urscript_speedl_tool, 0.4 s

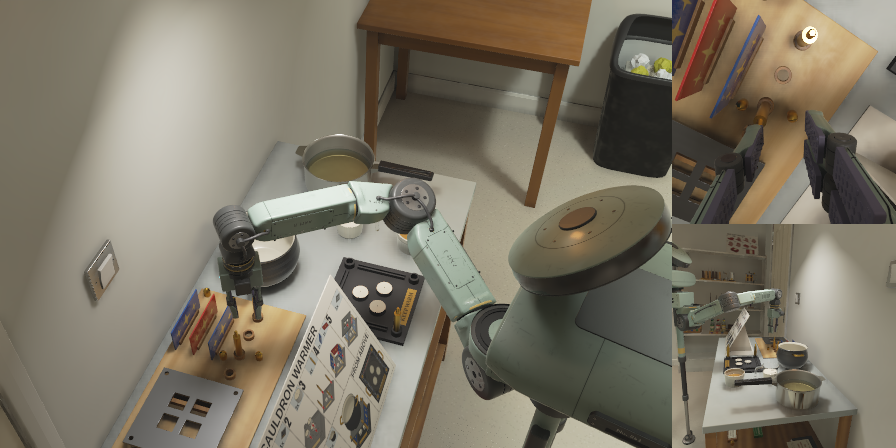R -202 1346 1047, 0 100 -1, 98 0 21, 34. Base. Camera 1506, 0 72 69, 100 1 0

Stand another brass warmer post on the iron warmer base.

speedl(in_tool([-0.021, -0.054, 0.058, -0.01, 0.01, 0.00]), a=5)
rq_move(182)
set_base([0.000, 0.000, 0.000])
